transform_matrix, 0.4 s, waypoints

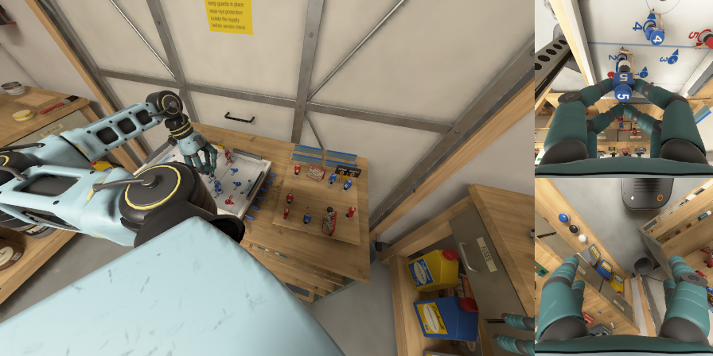R 357 -201 289, 0 0 -100, 0 100 0, 112, tips 19 -66 131, 19 66 131, -19 66 131, -19 -66 131. L 186 516 162, 18 -26 -95, 84 54 1, 19, tips 19 17 129, 19 -18 131, -19 -5 126, -19 5 126. Base. Head 53 50. Camera 97 63 603, 38 52 -77, 80 -60 0
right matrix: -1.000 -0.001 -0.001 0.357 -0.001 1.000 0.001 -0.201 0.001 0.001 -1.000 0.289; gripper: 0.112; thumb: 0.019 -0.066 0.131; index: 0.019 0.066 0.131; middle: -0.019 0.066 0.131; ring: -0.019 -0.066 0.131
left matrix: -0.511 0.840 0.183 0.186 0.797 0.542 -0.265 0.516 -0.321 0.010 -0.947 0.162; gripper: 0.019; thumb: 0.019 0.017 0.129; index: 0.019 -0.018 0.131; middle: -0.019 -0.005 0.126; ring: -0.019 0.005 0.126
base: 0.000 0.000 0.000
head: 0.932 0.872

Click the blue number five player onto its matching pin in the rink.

right matrix: -1.000 -0.001 0.000 0.357 -0.001 1.000 0.002 -0.201 0.000 0.002 -1.000 0.290
left matrix: -0.491 0.856 0.163 0.093 0.814 0.518 -0.265 0.601 -0.311 0.003 -0.950 0.136; gripper: 0.004; thumb: 0.019 -0.013 0.114; index: 0.019 0.027 0.098; middle: -0.019 0.024 0.104; ring: -0.019 -0.024 0.104
head: 0.929 0.872
